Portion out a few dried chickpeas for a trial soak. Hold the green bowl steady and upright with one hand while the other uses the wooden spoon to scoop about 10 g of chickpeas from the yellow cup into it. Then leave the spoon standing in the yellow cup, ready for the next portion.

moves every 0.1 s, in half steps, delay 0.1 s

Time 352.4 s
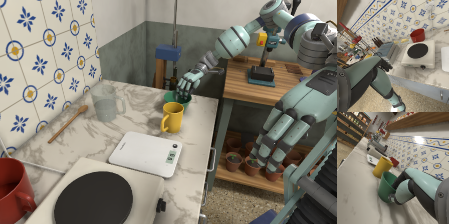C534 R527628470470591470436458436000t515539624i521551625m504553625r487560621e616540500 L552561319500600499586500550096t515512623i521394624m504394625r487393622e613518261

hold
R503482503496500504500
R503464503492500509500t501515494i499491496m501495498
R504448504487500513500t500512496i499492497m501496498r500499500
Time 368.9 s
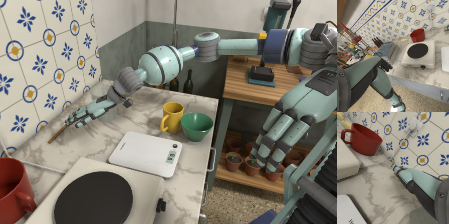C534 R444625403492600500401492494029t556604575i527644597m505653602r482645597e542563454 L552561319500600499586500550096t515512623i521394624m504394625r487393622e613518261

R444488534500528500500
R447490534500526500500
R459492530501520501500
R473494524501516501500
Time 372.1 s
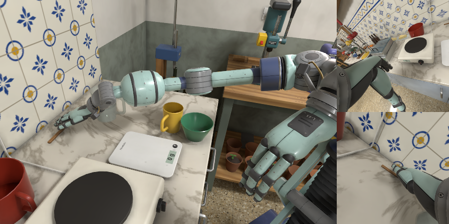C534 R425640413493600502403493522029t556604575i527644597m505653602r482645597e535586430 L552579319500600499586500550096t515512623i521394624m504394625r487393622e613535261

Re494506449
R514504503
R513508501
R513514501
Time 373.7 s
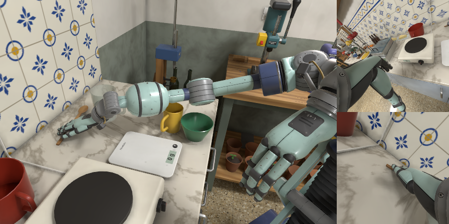C534 R429647408492600502402492518030t556604575i527643597m504655600r482645597e539597431 L552579319500600499586500550096t515512623i521394624m504394625r487393622e613535261

R534500477500492497500m502495505
R531500477500492497500
R531500477499490499500
R530502481499492499500
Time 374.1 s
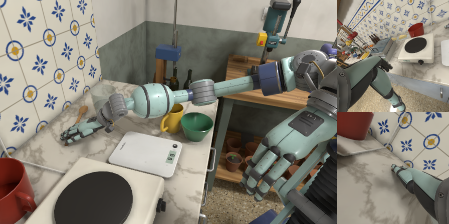C534 R435647403492600501401492511029t556604575i527643597m504654601r482645597e541601436 L552579319500600499586500550096t515512623i521394624m504394625r487393622e613535261

R525506486500494497500m500497504
R520506488500494497500
Rm500499502
R508508500
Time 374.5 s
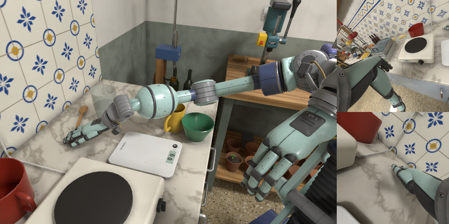C534 R439646399491600501401491506028t556604575i527643597m505652604r482645597e543602439 L552579319500600499586500550096t515512623i521394624m504394625r487393622e613535261

hold
Rm500500499
Rm500499500
R504508501m500501498e484484476
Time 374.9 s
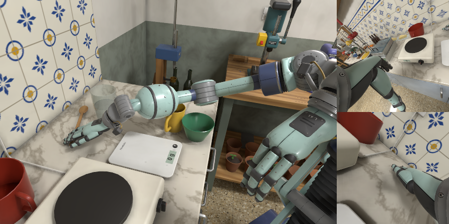C534 R440646399491600500401491505029t556604575i527643597m505652604r482645597e543602439 L552579319500600500586500550096t515512623i521394624m504394625r487393622e613535261

Rm500499500e481472485
Rm501498502e480468486
Re481470482
Rm500499502e481470479
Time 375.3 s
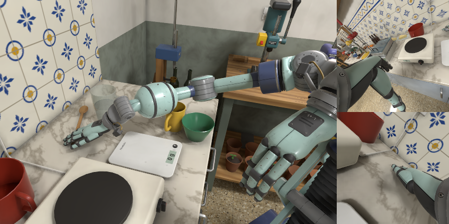C534 R440647399491600501401491505030t556604575i527643597m505654600r482645597e542598442 L552579320500600499586500550096t515512623i521394624m504394625r487393622e613536261

Re481472476
Rm500497504e481474473
Re483476472
Rm500496504e481476470
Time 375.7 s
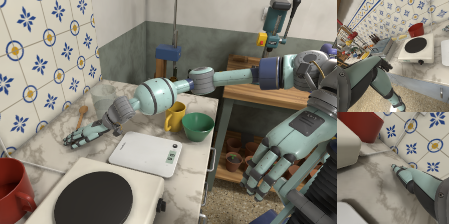C534 R440647399492600501400492505030t556604575i527643597m505655600r482645597e540591444 L552579319500600499586500550096t515512623i521394624m504394625r487393622e613535261

Rm499496504e484480470
Re481478468
Rm499496505e483480466
Re483480466
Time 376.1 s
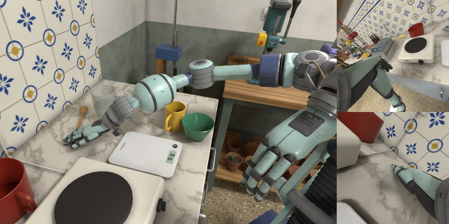C534 R440647399491600501401491505030t556604575i527643597m505654601r482645598e539584445 L552579319500600499586500550096t515512623i521394624m504394625r487393622e613535261

Rm499496505e484482465
Re486484463
R506502500499500496500e483482461
R506502500e481486459
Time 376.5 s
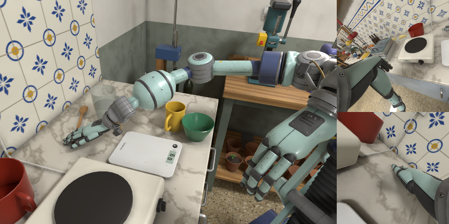C534 R440647399491600501401491505029t556604575i527643597m505654602r482645598e538578444 L552579319500600499586500550096t515512623i521394624m504394625r487393622e613535261

Re485488461
hold
hold
R507504501m499496504
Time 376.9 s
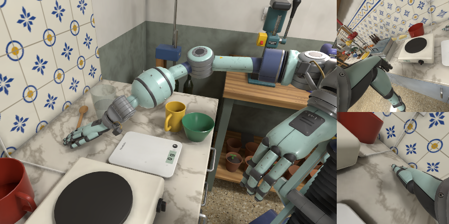C534 R439647399492600500400492505029t556604575i527643597m504653602r482645598e536573443 L552579319500600499586500550096t515512623i521394624m504394625r487393622e613535261

hold
hold
R514502506500498497500
R523502511500496497500
